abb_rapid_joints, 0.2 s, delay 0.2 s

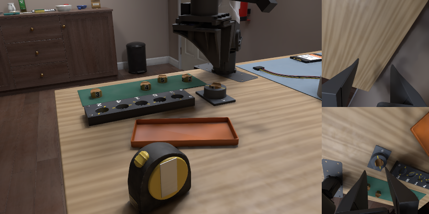R joints 32 -18 127 70 91 98, 205 -161 886, 0 -1 -100, 92 40 0, 44. L joints 0 25 77 79 89 3, 395 294 911, -1 -2 -100, -5 100 -2, 75. Camera 615 268 1035, -47 -79 -40, -85 53 -4
T_ROB_R: MoveAbsJ [31.8,-17.8,127.4,70.5,90.5,98.2], vmax, fine, tool0;
T_ROB_R: g_MoveTo 44.0;
T_ROB_L: MoveAbsJ [0.1,24.8,76.6,79.4,89.1,3.1], vmax, fine, tool0;
T_ROB_L: g_MoveTo 75.0;

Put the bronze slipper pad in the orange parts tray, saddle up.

T_ROB_R: MoveAbsJ [32.9,-18.0,128.4,69.6,90.9,100.4], vmax, fine, tool0;
